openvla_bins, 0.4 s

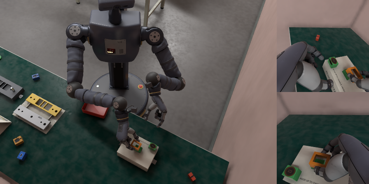R -16 266 1129, 59 68 44, -47 73 -49, 19, tips 16 24 124, 15 69 125, 6 45 62, -10 43 56, -22 41 51. L 73 153 1142, -44 88 17, -85 -47 25, 37, tips 15 -11 124, 15 -81 126, 6 -44 74, -10 -40 66, -22 -39 60. Camera 1198, 5 -54 -84

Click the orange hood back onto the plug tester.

137 137 133 128 128 128 9 128 128 128 128 128 128 128 128 128 128 128 128 128 128 128 128 128 128 128 128 128 97 128 128 128 128 128 128 128 128 128 128 128 128 128 128 128
